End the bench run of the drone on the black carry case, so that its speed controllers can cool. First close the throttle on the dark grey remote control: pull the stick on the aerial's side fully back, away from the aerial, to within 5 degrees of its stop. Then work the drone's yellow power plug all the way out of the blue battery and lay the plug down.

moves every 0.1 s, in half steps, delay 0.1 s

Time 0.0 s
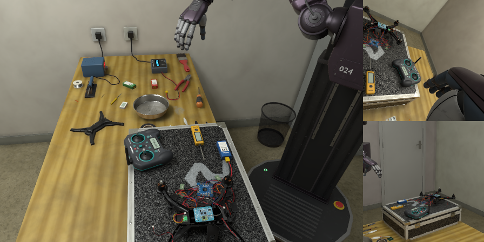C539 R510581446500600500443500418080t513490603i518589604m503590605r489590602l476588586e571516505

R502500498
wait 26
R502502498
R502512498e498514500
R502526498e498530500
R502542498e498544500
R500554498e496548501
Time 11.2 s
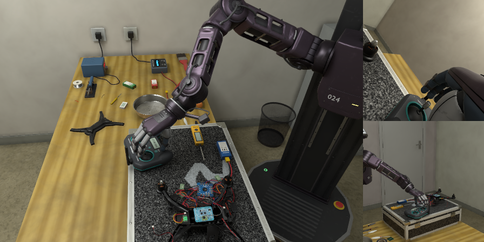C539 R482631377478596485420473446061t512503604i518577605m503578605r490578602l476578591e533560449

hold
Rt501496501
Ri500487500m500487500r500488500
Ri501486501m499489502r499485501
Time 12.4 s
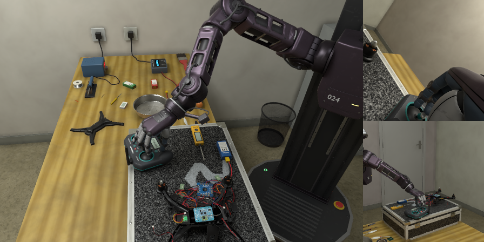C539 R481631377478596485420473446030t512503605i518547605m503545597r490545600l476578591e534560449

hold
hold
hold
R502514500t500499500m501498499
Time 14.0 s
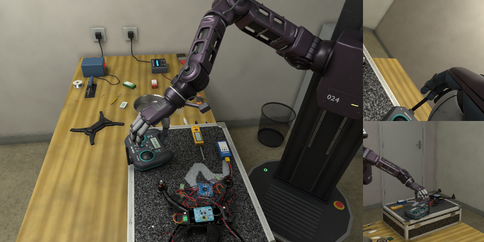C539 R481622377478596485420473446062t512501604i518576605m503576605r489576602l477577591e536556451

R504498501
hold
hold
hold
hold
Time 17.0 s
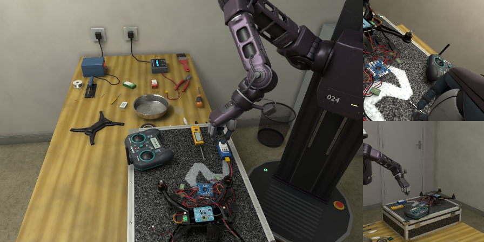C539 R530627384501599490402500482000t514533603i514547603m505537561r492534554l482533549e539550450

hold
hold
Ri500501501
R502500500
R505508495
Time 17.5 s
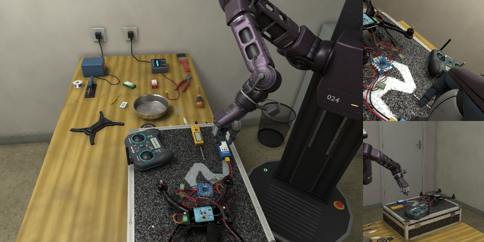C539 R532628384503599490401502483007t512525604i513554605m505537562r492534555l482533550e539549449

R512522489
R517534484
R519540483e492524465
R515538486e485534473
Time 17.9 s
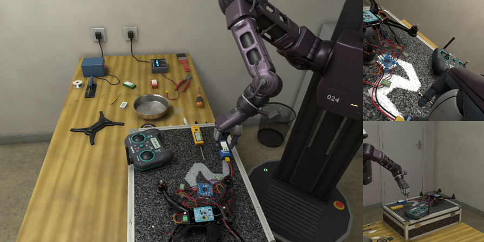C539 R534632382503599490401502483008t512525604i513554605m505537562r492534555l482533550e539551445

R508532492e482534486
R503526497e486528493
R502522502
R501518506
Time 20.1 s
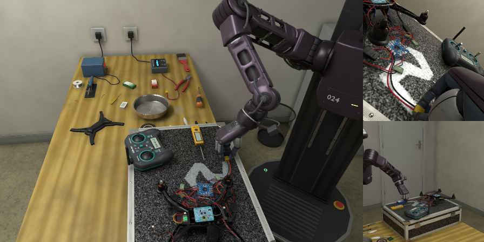C539 R535641382503599490401502483000t513531604i513548605m506537558r492534553l483533548e535559442

Rr500500498l500500498
hold
R500500502491500498500m500500498r500500498l500500498
R499500506481500496500
R500500508472500494500t503524489i505475487m500500498r500501498l500501498
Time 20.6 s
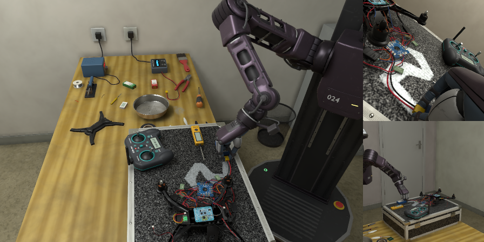C539 R535641382504599487401502483000t513531604i513548605m506537555r492533550l482533545e535559443

R502502508468500495500t502516494i503483493m500500498r500501498
R502502508468502495500t502518493i504481492
R501502506470502495500t502521491i504478490m500501498r500501499l500501499
R501502506474500494500t503524488i505475487m500501499
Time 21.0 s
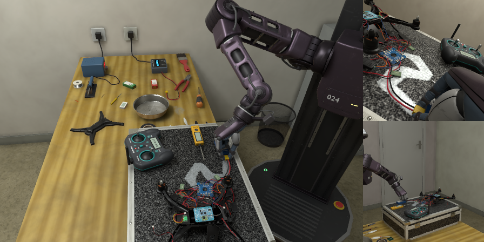C539 R535641383507594466401501484000t513530604i513548605m506537553r492534548l482534543e531565453

R501502506474500496500t504527486i506473485
R501504504474500496500t504528485i506472484r499501499
R500504502474500496500t504528486
R500502502474500494500
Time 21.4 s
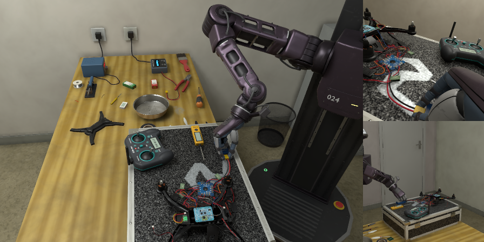C539 R535642384510586450401501483000t513531604i513548605m506538552r491535547l482535543e529572462

R500502502474500494500
R500502502474500496500
R502504500476500495500
R502506500480502494500
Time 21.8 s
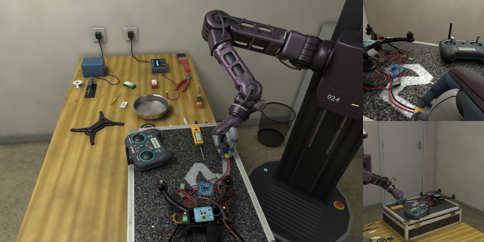C539 R535640384511577437401500483000t513530604i513548605m506538552r491535547l482535542e529578470

R502508498484502493500
hold
hold
R502512498493500495500
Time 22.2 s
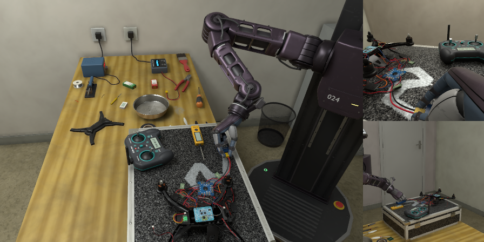C539 R535639384512573433401500483000t512530604i513548605m506538552r491535546l482535542e529581473

R502514498t505531483i507468480
R502516498t505532482i507467479
hold
hold
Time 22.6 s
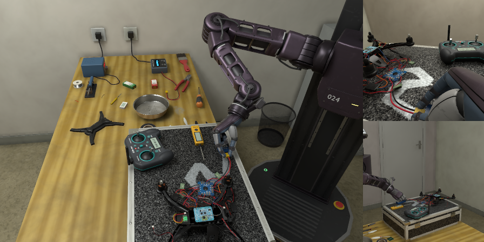C539 R535639384512573433401500483000t512530604i514547605m506538552r491535546l482535542e529581474

R501516496r500498504
Ri504479490r500499507
Rr500499507
Rr500500507
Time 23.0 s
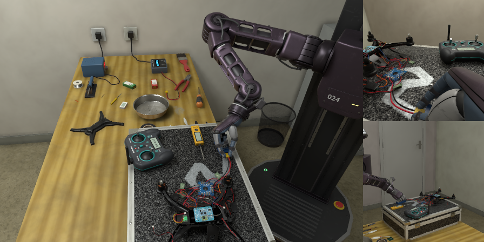C539 R535639384512573433401500483000t513531604i513549606m506538552r491533549l482535542e529581473

Rr500500508
R500514498493500495500r500501508
Ri502487495r500501508
hold
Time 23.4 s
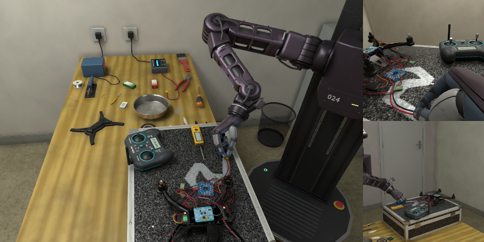C539 R535640384512572431402500483000t513537602i514546605m506538552r492533558l482535542e529582474

Rr500496502
Rr500494499
Rr500494498
Rr500494498
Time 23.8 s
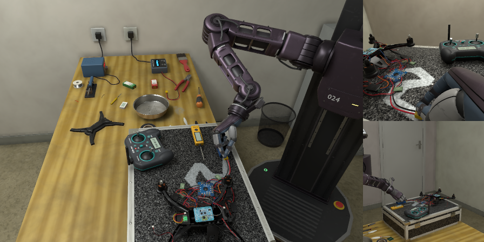C539 R535639384512571430402500483000t514543599i513547606m506538552r492529561l483535542e529582474

Rr500497502
R497508497506502499500t498481506i499506500m499498510r500507496l500498509
R497496497518502500500t498480505i499507500r500508495l499498510
R497486497527500502500i499508500r500507496l499499510
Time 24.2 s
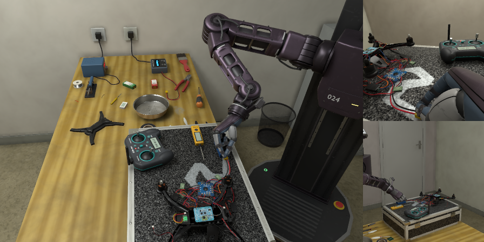C539 R535639384512573432401501483000t514538601i513548605m505536557r492529559l484533546e529582474

R497480497532500505500i499507501m500500502l498500505
R500478498534500506500t500497500i500503500m500501501l499500500
R500480498537500508500i500501500r500501499l500500499
R498484498536498506500
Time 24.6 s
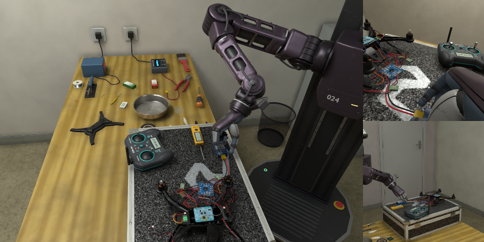C539 R534636384510586450401502483009t512524604i513555606m505536562r492533556l481533552e530572468

R497486497534498506500t500500501l500500498
R497486497534500506500l500500499
R498486498535500508500
R498486498535500508500t500501500
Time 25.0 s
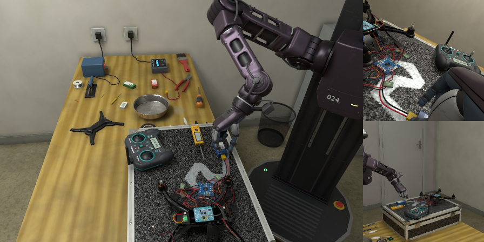C539 R533634385507596472401502483010t512524605i513555606m505537563r492534555l482533550e533561458

R498486498534500506500
R500490498528500504500
hold
R502498500504498501500
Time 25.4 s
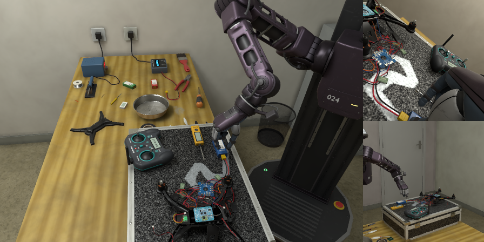C539 R532632385503600493401502484009t512524604i513555606m505537563r492534555l482533551e537554449

hold
hold
R504514491504498501500
R505528485507494503500
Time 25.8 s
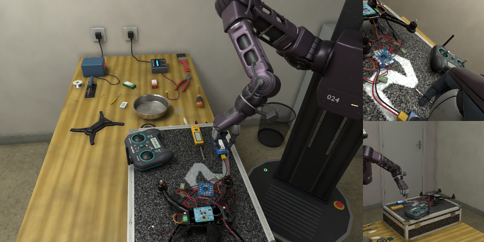C539 R532632385503600494402502483009t512524604i513555606m505537563r492534555l482533551e537553448

R505532487
R503530493502498502500
R502526500
R502522502
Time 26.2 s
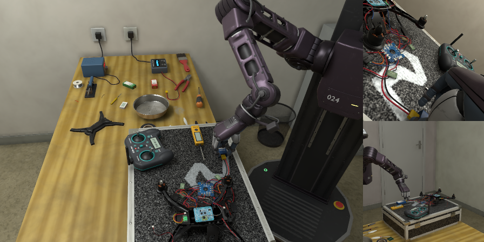C539 R533638383502600497402502480009t512524604i513555606m505537563r492534555l482533551e537555442

R501518506
R500512510
hold
R501502504
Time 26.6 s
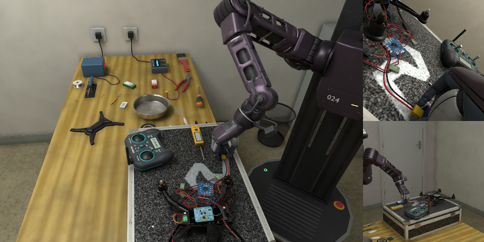C539 R532641384502600497402501480009t512524604i513555606m505537563r492534555l482533551e536557442

Ri500499500
hold
hold
R502502502
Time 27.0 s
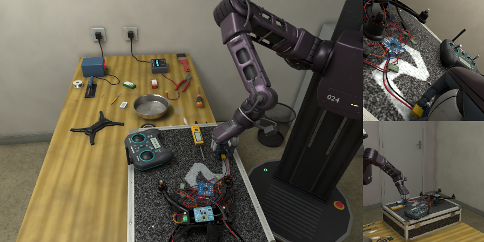C539 R532641384502600497402501480009t512525604i513555606m505537563r492534555l482533551e536557442

Rt500505500i500495500
Ri500496501
Ri500495500
Rt500505500i501492500
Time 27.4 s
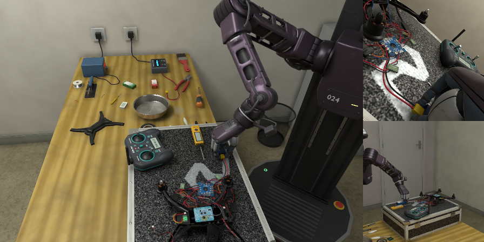C539 R532641384502600497402501480004t513528604i513553607m505537563r492534555l482533551e536557442

Ri501491499
Rt500505500
Rt502516494i504479492m500500498r500500499l501500499
Rt504532482i507465479m500500497r500500497l501500498
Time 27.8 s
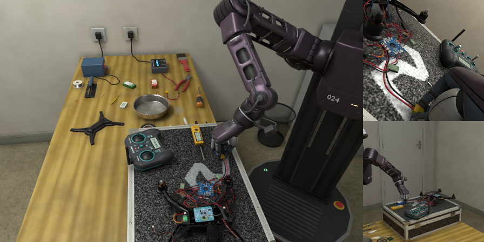C539 R532641384502600497402501480001t513530605i513550607m505537563r492534555l482533551e536557442

Rt507542470i511456466
Ri511458467m500500497l501500498
Rt507540471r500500498l501500498
Rt507538473i511456466m500500497r500500498
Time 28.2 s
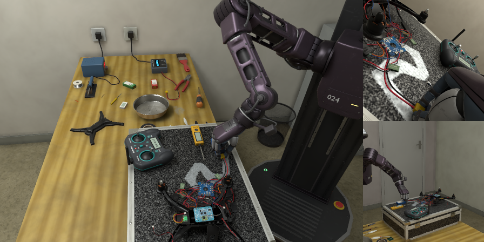C539 R533641384502600497402501480000t513534603i513550606m505537559r492534553l483533548e536557442

Rt506536475r500500498l500500498
Rt506534477m500500497r500500498l500500498
hold
R500504500498500498500i512453465m500500498r500500498l500500498
R500506502487500495500m500500498r500501498
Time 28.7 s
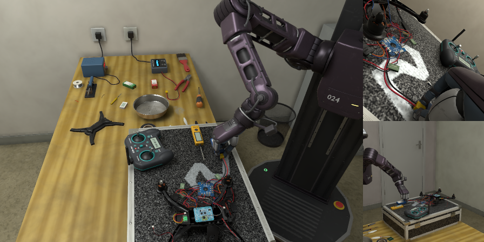C539 R533641384502600497402501480000t513535603i513552607m505537556r492534550l482533546e536557442

R498508502472500492500
R498510502463500490500i511454466m500500498l500501499
R500512502461502491500
R502514502463502490500t505534477r500501499
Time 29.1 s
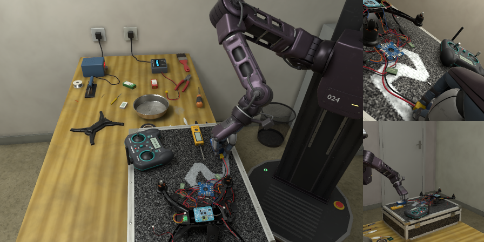C539 R532641384505598481402501480000t513535603i513552606m505537554r492535548l482533544e533561450

R502516500465500490500
R502518498467500491500
R503518497472500492500t506535475r499501499l500501499
R503516495484500493500
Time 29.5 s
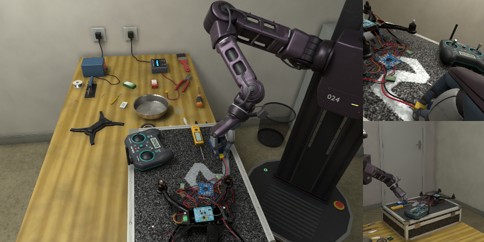C539 R532641384508590457402500481000t513535603i513552606m505537553r492536547l482534543e530570462

R503516495
hold
hold
hold
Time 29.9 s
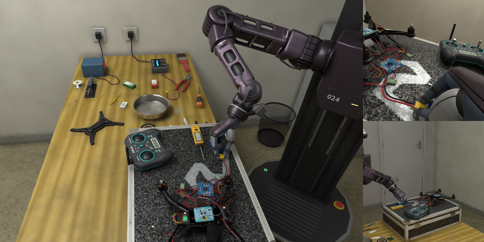C539 R532641384510586451402500481000t513536602i513552606m505537553r491536547l482535543e529573465

hold
hold
R503510493508498498500t505532478i510455470
R504504489514498499500t504526485i508461478
R507500484519500504500t503521489i507465483
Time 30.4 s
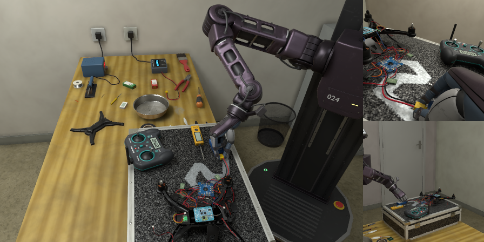C539 R533641384510588453402500480000t513536602i513552606m505537553r491536547l482535543e529573465

R510498479522500507500t502518491i506468485
R517498478523500511500t502517492i506471487
R524496478524500513500t502517493i505475490
R530496481522500515500t501514495i503481493
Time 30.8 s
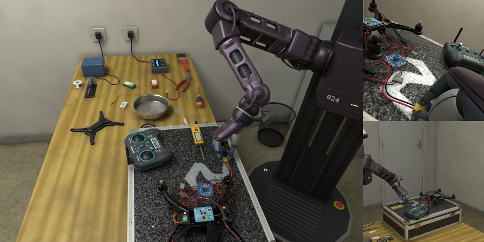C539 R534641381505594467402498480000t513532604i513550606m505537553r491536547l482535543e531566454

R531498485519502518500t501513495i503482494
R528502489516502517500
R523506495511502514500
R514504497506500509500
